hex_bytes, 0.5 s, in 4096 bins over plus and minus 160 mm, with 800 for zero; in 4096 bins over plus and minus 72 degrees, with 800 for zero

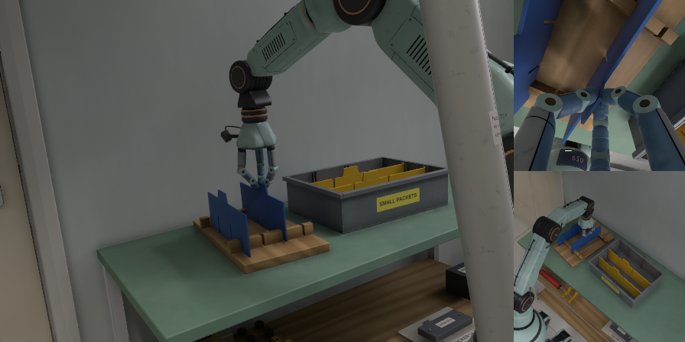R -13 253 1040, 0 100 0, 91 0 42, 0, tips 0 -9 146, 6 5 145, -5 4 145. Base. Camera 382, -2 21 98, 100 8 0

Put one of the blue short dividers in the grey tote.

80681F378800800800C66800800800800800800800800800800800800
